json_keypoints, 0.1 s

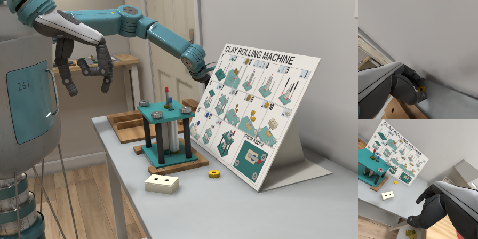R 448 -302 263, 0 0 -100, 97 26 0, 24, tips 15 19 125, 15 74 125, 6 43 74. L 577 499 20, 14 0 -99, -2 -100 0, 16, tips 15 -31 125, 24 -61 126, 6 -62 125. Base. Camera 730 -923 393, -19 94 -29, 98 17 -8
{"right": {"points": [447.7, -302.8, 382.7, 426.4, -308.0, 262.7, 469.4, -296.7, 262.8], "thumb": [14.9, 19.4, 124.7], "index": [15.4, 74.4, 125.3], "middle": [6.1, 43.4, 74.1]}, "left": {"points": [560.0, 499.7, 138.9, 576.2, 481.6, 20.0, 577.0, 517.2, 20.1], "thumb": [15.3, -30.9, 124.8], "index": [24.1, -61.3, 125.8], "middle": [6.4, -61.7, 125.4]}, "base": [0.0, 0.0, 0.000]}

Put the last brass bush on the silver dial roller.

{"right": {"points": [447.5, -302.9, 382.7, 426.0, -308.2, 262.7, 469.3, -296.8, 262.8], "thumb": [15.0, 19.1, 124.7], "middle": [6.5, 44.0, 74.2]}, "left": {"points": [560.0, 499.6, 139.9, 576.4, 489.4, 21.0, 576.8, 509.4, 21.1], "thumb": [17.1, -46.7, 119.2], "index": [23.2, -54.9, 123.0], "middle": [6.3, -54.9, 121.8]}}
